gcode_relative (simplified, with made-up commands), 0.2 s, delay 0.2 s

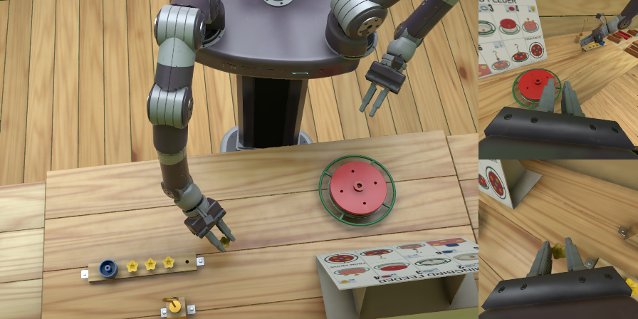R 514 -90 94, 42 55 -72, 80 -60 0, 28. L 154 265 227, 80 -40 -45, -46 -89 -1, 18. Base. Camera 945 13 1589, -41 -5 -91, -9 100 -2

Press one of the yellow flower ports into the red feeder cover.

T1 G91 G1 X-17.9 Y43.8 Z0.9 A-0.1 B0.0 C3.4 S0.0
